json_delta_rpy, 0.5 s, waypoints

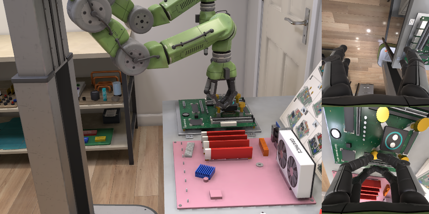R 467 -5 73, 1 -1 -100, 96 29 1, 6, tips 16 -11 144, 18 11 145, -18 5 145, -18 -4 145. L 435 357 168, 0 0 -100, 13 -99 0, 126, tips 18 74 147, 18 -74 147, -18 -74 147, -18 74 147. Base. Camera 368 -1186 588, -8 91 -41, 100 7 -4

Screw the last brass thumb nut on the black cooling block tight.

{"right": {"position": {"x": -1.3, "y": -2.4, "z": -3.7}, "rotation": {"roll": -0.4, "pitch": 0.3, "yaw": -0.4}, "grip": 0.22, "thumb": {"thumb_x": 2.3, "thumb_y": -12.3, "thumb_z": 3.1}, "index": {"index_x": 0.0, "index_y": 12.0, "index_z": 1.8}, "middle": {"middle_x": 0.0, "middle_y": 16.8, "middle_z": 1.6}, "ring": {"ring_x": 0.0, "ring_y": -17.7, "ring_z": 1.6}}, "left": {"position": {"x": 0.5, "y": -0.5, "z": 0.1}, "rotation": {"roll": 0.1, "pitch": 0.0, "yaw": 0.0}}}
